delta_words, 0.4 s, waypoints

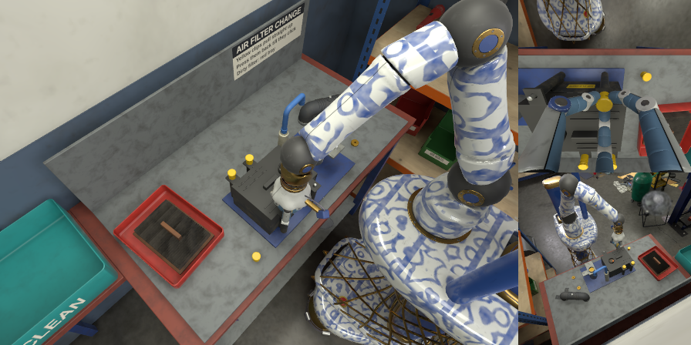R 81 753 358, 0 100 1, -96 0 -29, 14, tips 0 -16 145, 13 7 146, -13 7 146. Base. Camera 1725, 1 85 53, 100 -1 0

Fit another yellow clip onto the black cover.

R down 15 tipaway 0 open 5t500526484i469481473m531481474 B500500500
